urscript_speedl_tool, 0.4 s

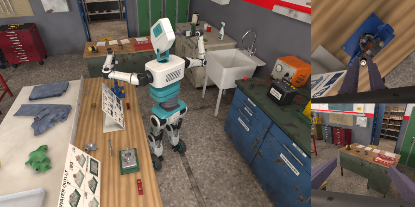R 245 671 2061, -66 19 72, 75 6 66, 128. L -451 1013 1721, 0 100 0, 44 0 90, 20. Base. Camera 1235, -1 62 78, 100 2 0

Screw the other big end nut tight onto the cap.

speedl(in_tool([0.000, 0.000, 0.000, 0.00, 0.00, 0.00]), a=5) # right
rq_move(0) # right
speedl(in_tool([0.000, 0.000, 0.000, 0.00, 0.00, -2.18]), a=5) # left
rq_move(215) # left
set_base([0.000, 0.000, 0.000])
